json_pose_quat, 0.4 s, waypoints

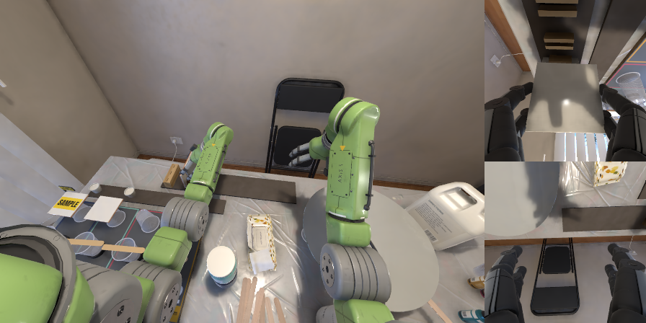R 553 -171 303, 34 2 -94, 0 100 2, 126, tips 18 -74 147, 18 74 147, -18 74 147, -18 -74 147. L 599 316 147, 1 63 -78, -100 0 -1, 95, tips 18 57 148, 18 -54 147, -18 -43 147, -18 46 146. Base. Camera 112 10 777, 65 9 -75, 14 -99 0
{"right": {"position": [0.553, -0.171, 0.303], "rotation": [0.173, 0.000, 0.985, 0.009], "gripper": 0.126, "thumb": [0.018, -0.074, 0.147], "index": [0.018, 0.074, 0.147], "middle": [-0.018, 0.074, 0.147], "ring": [-0.018, -0.074, 0.147]}, "left": {"position": [0.599, 0.316, 0.147], "rotation": [0.238, -0.667, 0.667, 0.233], "gripper": 0.095, "thumb": [0.018, 0.057, 0.148], "index": [0.018, -0.054, 0.147], "middle": [-0.018, -0.043, 0.147], "ring": [-0.018, 0.046, 0.146]}, "base": [0.000, 0.000, 0.000]}

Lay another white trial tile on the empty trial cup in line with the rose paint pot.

{"right": {"position": [0.553, -0.170, 0.304], "rotation": [0.174, 0.000, 0.985, 0.009]}, "left": {"position": [0.523, 0.376, 0.161], "rotation": [0.073, -0.704, 0.703, 0.073], "gripper": 0.080, "thumb": [0.018, 0.046, 0.149], "index": [0.018, -0.033, 0.147], "middle": [-0.018, -0.035, 0.147], "ring": [-0.018, 0.034, 0.147]}}
